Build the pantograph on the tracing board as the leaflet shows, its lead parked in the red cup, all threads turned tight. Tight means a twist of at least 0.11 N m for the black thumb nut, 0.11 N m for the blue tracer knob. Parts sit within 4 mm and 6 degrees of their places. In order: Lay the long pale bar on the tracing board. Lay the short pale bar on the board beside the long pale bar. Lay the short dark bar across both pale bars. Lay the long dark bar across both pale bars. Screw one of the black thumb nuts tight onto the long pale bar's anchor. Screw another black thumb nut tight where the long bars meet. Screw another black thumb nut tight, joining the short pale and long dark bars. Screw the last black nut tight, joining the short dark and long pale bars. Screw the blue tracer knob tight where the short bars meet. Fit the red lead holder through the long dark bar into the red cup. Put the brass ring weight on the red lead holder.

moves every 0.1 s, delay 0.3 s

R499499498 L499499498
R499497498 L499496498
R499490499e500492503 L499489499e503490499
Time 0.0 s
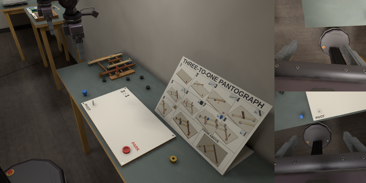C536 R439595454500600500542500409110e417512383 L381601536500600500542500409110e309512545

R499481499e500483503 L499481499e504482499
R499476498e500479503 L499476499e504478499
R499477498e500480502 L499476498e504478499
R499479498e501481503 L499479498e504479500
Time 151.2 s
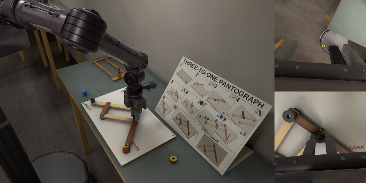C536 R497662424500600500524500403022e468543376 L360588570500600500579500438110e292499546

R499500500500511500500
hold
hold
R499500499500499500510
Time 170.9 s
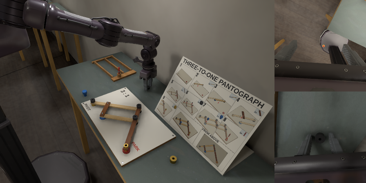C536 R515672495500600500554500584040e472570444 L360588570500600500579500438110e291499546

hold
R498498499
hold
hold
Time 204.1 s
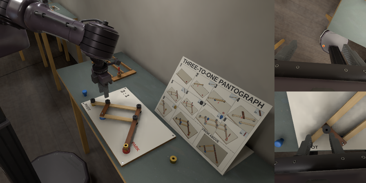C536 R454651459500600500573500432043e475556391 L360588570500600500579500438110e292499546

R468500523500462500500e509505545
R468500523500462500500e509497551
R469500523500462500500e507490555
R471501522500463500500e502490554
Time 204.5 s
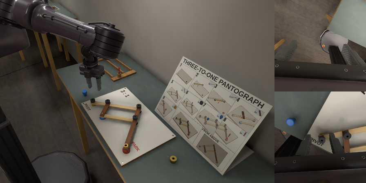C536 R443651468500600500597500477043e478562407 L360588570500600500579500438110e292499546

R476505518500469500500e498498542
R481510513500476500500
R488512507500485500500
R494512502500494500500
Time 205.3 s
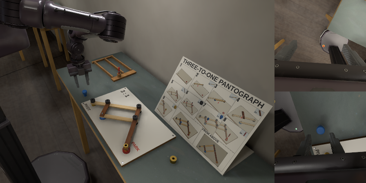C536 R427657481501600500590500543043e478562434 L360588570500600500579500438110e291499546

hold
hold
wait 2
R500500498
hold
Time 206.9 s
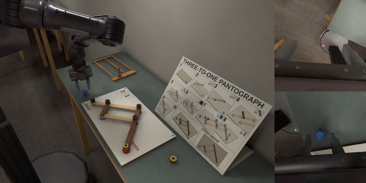C536 R428666481500600500590500543043e476567434 L360588570500600500579500438110e292499546

hold
R500500499
R500500499501500501460
R500500499501500501460
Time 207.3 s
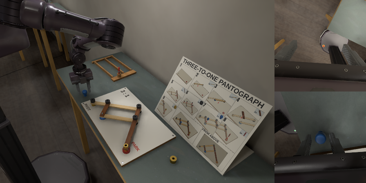C536 R427668481500600500590500543043e476568434 L360588570500600500579500438110e292499546

R500499499500500500460
hold
R500499499500500500464
hold
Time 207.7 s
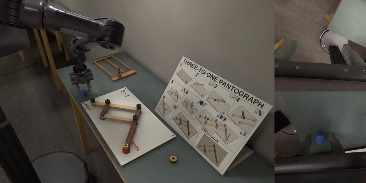C536 R427669481500600501590500543043e476568433 L360588570500600500579500438110e292499546

hold
hold
hold
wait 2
R500490499500499500500
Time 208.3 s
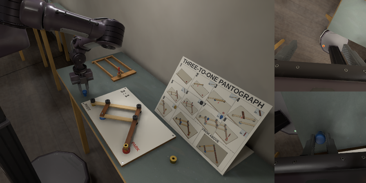C536 R428668481500600500590500543024e476567433 L360588570500600500579500438110e292499546

R502481498500497500500
R509475493500490500500e507482492
R517475486500480500500e510477481
R525480481500472500500e509477472
R529486477500467500500
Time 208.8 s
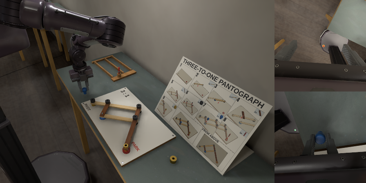C536 R429662480500600500587500550024e478563431 L360588570500600500579500438110e292499546

R530490476500465500500
R529493476500465499500
R525494475500465499500
R522494472500465500500
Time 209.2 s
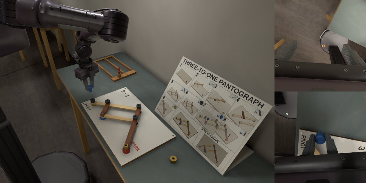C536 R443654469499600500549500587024e481554416 L360588570500600500579500438110e291499546

R519493470500464500500
R516493468500464499500
R513494466500465499500
R511494464500465500500
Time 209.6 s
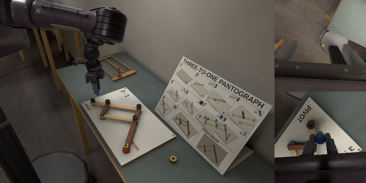C536 R452652459500600500505500600024e478549398 L360588570500600500579500438110e292499546

R508495463500464500500
R507498464500465500500
R505503469499471500500
R504508477500477500500
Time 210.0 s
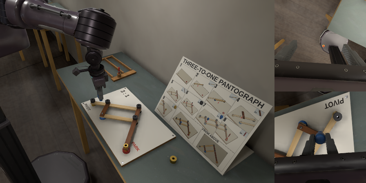C536 R457650442500600500447500585024e470545379 L360588570500600500579500438110e292499546

R503511487500486500500
R501511494
R499508499500499499500
R499504500
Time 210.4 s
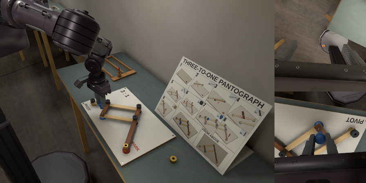C536 R459653433500600500426500567024e464542371 L360587570500600500579500438110e292499546

R499501499
hold
hold
hold
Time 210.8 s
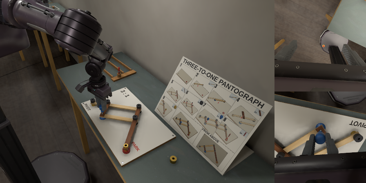C536 R459655433501600500425501567024e465543372 L360588570500600500579500438110e292499546

R499500500
hold
R499499500500499501500
R498499500
R498501499
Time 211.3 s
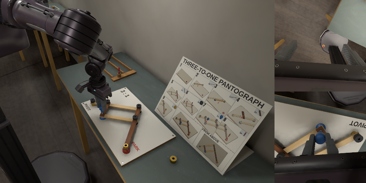C536 R459655433500600500425500567024e465543372 L360588570500600500579500438110e292499546

R498503499
R499504500
R499504500
R499504499
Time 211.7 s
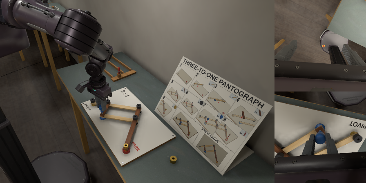C536 R459656433500600500425500566024e465543372 L360588570500600500579500438110e292499546

R499499499
hold
hold
hold
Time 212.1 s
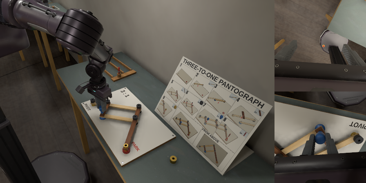C536 R459657433500600500425500566024e466543373 L360588570500600500579500438110e292499546

hold
hold
hold
R499499498
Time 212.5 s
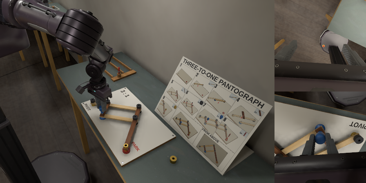C536 R459657433500600500425500566024e466543373 L360588570500600500579500438110e292499546

R499499498
R498501499
R498503499
R499504499
R500504500
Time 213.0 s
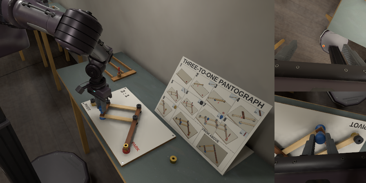C536 R458657433500600500425500566024e465543373 L360588570500600500579500438110e292499546

hold
R499499499
hold
hold
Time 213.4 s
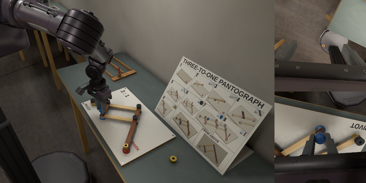C536 R458658433499600499425500566024e466543374 L360588570500600500579500438110e292499546

hold
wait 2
R499500500500522500500
R500500500500544500500
R500500500500551500500
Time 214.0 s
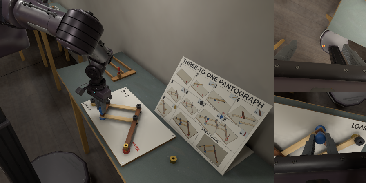C536 R458658433500600500425500566024e466543373 L360588570500600500579500438110e292499546

R500500499500551499500
R499500499500551499500
R499500499500551499500
R499500498500551500500
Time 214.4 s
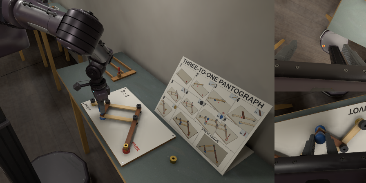C536 R458658433499600500477500597024e466543373 L360588570500600500579500438110e292499546

R499500498500551500500
R499500499499551500500
R499500499499551500500
R499500499500551499500
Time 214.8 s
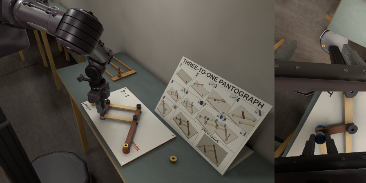C536 R458658433500600501551500586024e465543373 L360588570500600500579500438110e292499546

R499500499500551499500
R499500499500552500500
R499500499500552500500
R498500499500551500500
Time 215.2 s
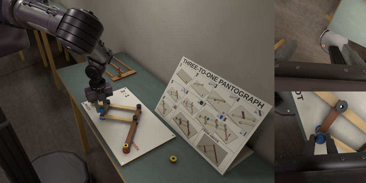C536 R458658433500600500597500526024e466543373 L360588570500600500579500438110e292499546

R498500499500551500500
R499499500500551500500
R499499500500551500500
R499500500500551500500
